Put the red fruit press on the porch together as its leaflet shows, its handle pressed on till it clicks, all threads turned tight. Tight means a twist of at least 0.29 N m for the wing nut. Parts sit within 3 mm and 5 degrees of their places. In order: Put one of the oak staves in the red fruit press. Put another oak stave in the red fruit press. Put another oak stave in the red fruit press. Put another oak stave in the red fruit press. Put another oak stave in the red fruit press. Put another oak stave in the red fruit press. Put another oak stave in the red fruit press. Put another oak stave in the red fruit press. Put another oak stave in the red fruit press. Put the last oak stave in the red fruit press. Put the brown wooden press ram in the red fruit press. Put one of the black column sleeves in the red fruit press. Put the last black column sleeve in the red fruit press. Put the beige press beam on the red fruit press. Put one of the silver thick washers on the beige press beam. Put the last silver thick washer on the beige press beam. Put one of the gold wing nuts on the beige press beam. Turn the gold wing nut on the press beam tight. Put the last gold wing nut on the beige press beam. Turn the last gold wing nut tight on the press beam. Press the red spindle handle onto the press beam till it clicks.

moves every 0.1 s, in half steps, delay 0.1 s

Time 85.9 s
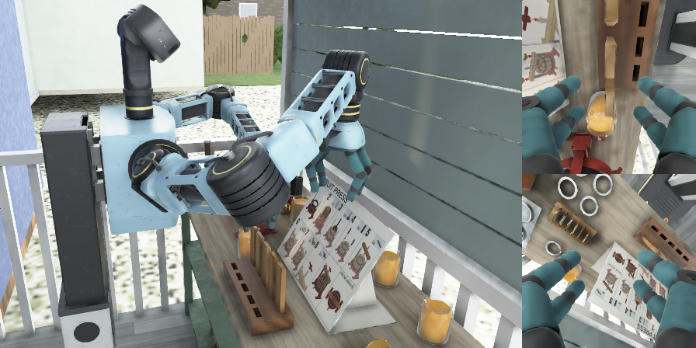C520 R540580446500600500416500554057t519463631i519537632m481536631r481464631e498558391 L502644532500600500405500469057t519537631i519463631m481463631r481537631e470569599

L497514500
hold
hold
hold
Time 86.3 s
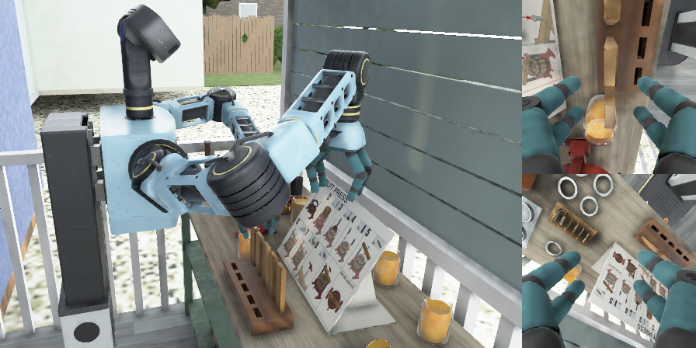C520 R540580445500600500416500554057t519463631i519537632m481536631r481464631e498558391 L502648532500600500405500468057t519537631i519463631m481463631r481537631e471570599

Lm500507500r500493500
Lm500508500r500492500
Lm500509499r500491499
Lm500509499r500491499
Lm500508499r500492499
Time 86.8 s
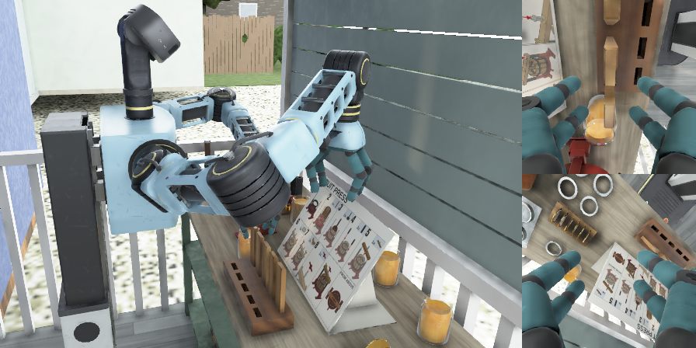C520 R540580445500600500416500554057t519463631i519537632m481536631r481464631e498558391 L502648532500600500405500468057t519537631i519463631m481470631r481530631e471570599

Lm500507499r500493499
Lm500507499r500493499
Lm500507499r500493499
Lm500506500r500494500
